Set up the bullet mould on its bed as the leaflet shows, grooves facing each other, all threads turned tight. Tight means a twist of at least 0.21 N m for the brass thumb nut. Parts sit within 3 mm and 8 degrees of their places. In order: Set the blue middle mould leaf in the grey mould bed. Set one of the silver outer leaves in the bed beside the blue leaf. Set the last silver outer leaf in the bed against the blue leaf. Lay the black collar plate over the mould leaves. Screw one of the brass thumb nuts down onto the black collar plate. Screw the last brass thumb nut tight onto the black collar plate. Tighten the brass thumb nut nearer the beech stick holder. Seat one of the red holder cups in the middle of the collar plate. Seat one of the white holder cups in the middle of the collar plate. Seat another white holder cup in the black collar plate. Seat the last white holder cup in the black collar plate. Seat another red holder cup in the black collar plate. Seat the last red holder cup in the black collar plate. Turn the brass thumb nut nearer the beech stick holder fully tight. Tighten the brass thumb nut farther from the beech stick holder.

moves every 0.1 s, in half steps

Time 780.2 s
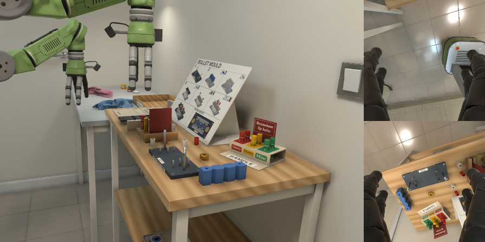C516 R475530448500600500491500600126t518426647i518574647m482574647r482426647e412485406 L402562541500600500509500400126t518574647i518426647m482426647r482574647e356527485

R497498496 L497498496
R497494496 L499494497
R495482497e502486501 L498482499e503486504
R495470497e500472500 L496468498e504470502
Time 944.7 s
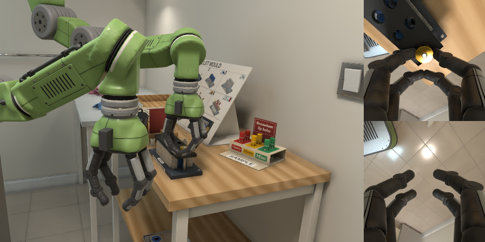C516 R475571370500600500594500466028t518478647i518522647m482522647r482478647e406535393 L503571428500600500592500460019t519517646i518482646m482495642r482505642e438508470

L488494507500570500500i501539477
L487492511501586498500i501539478
L489494511501582498500i501539477
L494494509500552500500i501539477
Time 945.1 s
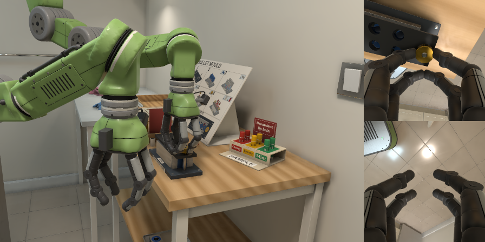C516 R475571370500600500594500466028t518478647i518522647m482522647r482478647e406535393 L501570430500600500559500420019t519517646i518482646m482495642r482505642e435508471

L496494505500520500500i502539477
Li502539477
Li502539477
L498494501501504498500i502539477
L497494503501518498500i502539477
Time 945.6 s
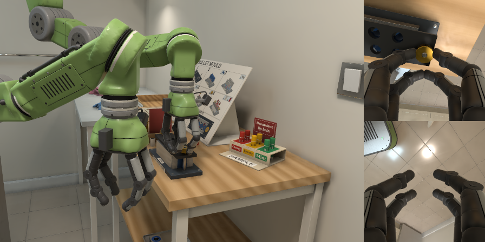C516 R475571370500600500594500466028t518478647i518522647m482522647r482478647e406535393 L501570430500600500552500415019t520517646i518482646m482495642r482505642e435508472

L496494507500532500500i502539477
L496494505500526500500i502539477
Li502539477
Li502539477
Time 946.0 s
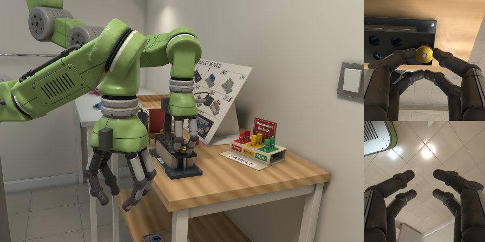C516 R475571370500600500594500466028t518478647i518522647m482522647r482478647e406535393 L501570431499600500539500408019t520517646i518482646m482495642r482505642e435508472

Li502539477
L498494501501504498500i503539477
L496494505501520498500i503539477
L496494507501532498500i503539477
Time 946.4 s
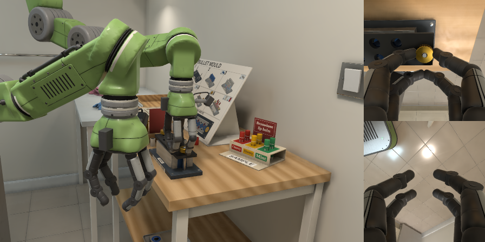C516 R475571370500600500594500466028t518478647i518522647m482522647r482478647e406535393 L501570431500600500531500405019t520517646i518482646m482495642r482505642e435508472

L496494505500524500500i503539477
Li503539477
Li503539477
L498496501499504498500i503539477
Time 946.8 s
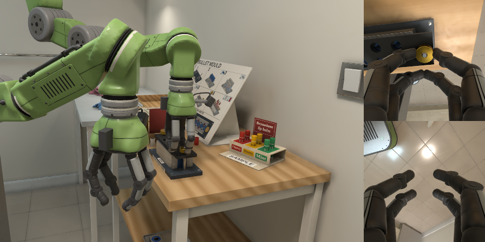C516 R475571370500600500594500466028t518478647i518522647m482522647r482478647e406535393 L501570432499600500525500403019t520517646i518482646m482495642r482505642e435507472

Li503539477
Li504539477
L498494501500504500500t498473487i504539477
L499494504500520500500i504539477
